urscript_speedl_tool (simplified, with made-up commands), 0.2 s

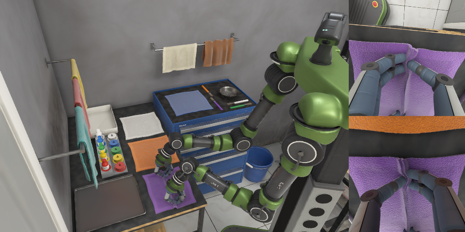R -55 1086 974, 0 100 0, 92 0 39, 0, tips 0 -9 142, 12 9 144, -12 9 144. L 6 1086 800, 0 100 0, -94 0 -34, 2, tips 0 9 142, 12 -10 144, -12 -9 144. Base. Camera 1104, 0 58 82, 100 0 0

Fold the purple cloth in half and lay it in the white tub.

right: speedl(in_tool([0.002, -0.003, -0.034, 0.00, 0.00, 0.00]), a=5)
right: rq_move(255)
right: set_thumb([0.000, 0.000, 0.000])
right: set_index([0.000, 0.000, 0.000])
right: set_middle([0.000, 0.000, 0.000])
left: speedl(in_tool([0.000, 0.001, -0.032, 0.00, 0.00, 0.00]), a=5)
left: rq_move(255)
left: set_thumb([0.000, 0.000, 0.000])
left: set_index([0.000, 0.000, 0.000])
left: set_middle([0.000, 0.000, 0.000])
set_base([0.000, 0.000, 0.00])
